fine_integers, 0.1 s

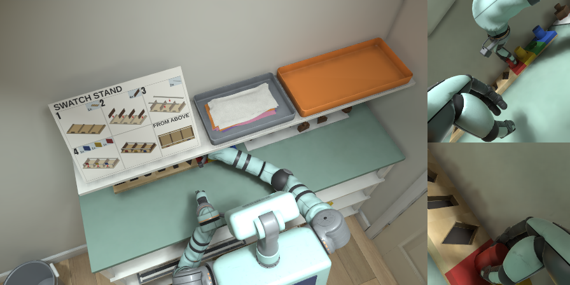R 673 36 45, 12 6 -99, 96 27 13, 25, tips 13 19 105, 18 57 106, 3 57 105. L 417 102 103, 24 1 -97, -97 -1 -24, 18, tips 13 -24 104, 18 -54 105, 3 -55 105. Base. Camera -141 199 1449, 51 -15 -85, -34 -94 -4
67303,3587,4506,18609,24557,1850,2550,1266,1889,10467,1788,5691,10599,330,5708,10493,41733,10231,10260,-20944,20822,-2544,1808,1278,-2378,10433,1759,-5405,10500,314,-5487,10490,0,0,0

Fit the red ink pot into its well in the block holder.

67310,3605,4446,18602,24546,1851,2851,1188,1678,10471,1826,5915,10596,325,5902,10480,41748,10253,10257,-20936,20813,-2557,1795,1276,-2403,10392,1761,-5401,10501,317,-5517,10489,5,0,0
